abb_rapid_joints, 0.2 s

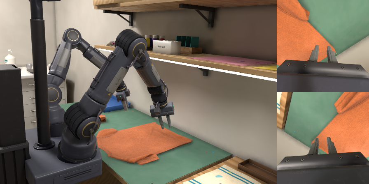R joints -7 27 0 108 -43 33 -8, 513 -190 152, 35 -1 -94, -66 71 -25, 25. L joints -4 29 7 107 -48 36 -2, 514 170 151, 34 1 -94, 67 70 25, 25. Torso joints 522. Base. Camera -308 -1040 615, 58 78 -24, 80 -59 4
T_ROB_R: MoveAbsJ [-6.6,27.4,0.1,107.6,-42.5,33.1,-7.8], vmax, fine, tool0;
T_ROB_R: g_MoveTo 24.8;
T_ROB_L: MoveAbsJ [-3.7,29.0,7.2,107.0,-47.8,36.0,-2.0], vmax, fine, tool0;
T_ROB_L: g_MoveTo 25.1;
Set_torso [521.7];
Set_base [0.0,0.0,0.0];

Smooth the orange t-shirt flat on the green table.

T_ROB_R: MoveAbsJ [-8.6,24.3,-1.6,111.5,-40.6,34.5,-0.2], vmax, fine, tool0;
T_ROB_R: g_MoveTo 26.3;
T_ROB_L: MoveAbsJ [-5.4,25.7,5.8,111.2,-45.6,36.8,5.9], vmax, fine, tool0;
T_ROB_L: g_MoveTo 27.1;
Set_base [0.1,0.0,0.0];
